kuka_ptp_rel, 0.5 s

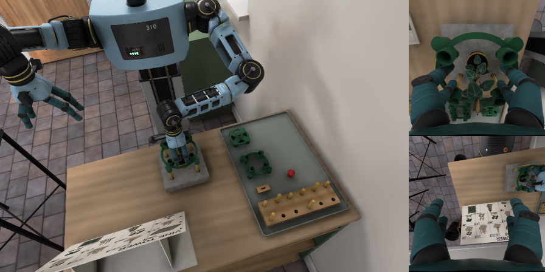R joints 125 53 -97 97 114 -108 -43, 443 -251 446, 0 0 -100, 0 100 0, 112, tips 19 -66 131, 19 66 131, -19 66 131, -19 -66 131. L joints 63 27 -79 103 66 -93 80, 422 52 133, 1 0 -100, -99 -12 -1, 77, tips 19 47 131, 19 -46 131, -19 -46 131, -19 47 131. Torso joints 771. Base. Camera 960 114 951, -59 4 -81, 16 99 -6

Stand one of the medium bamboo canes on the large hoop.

L: PTP_REL {A1 4.44, A2 -0.03, A3 4.84, A4 2.98, A5 5.60, A6 -6.73, A7 1.60}
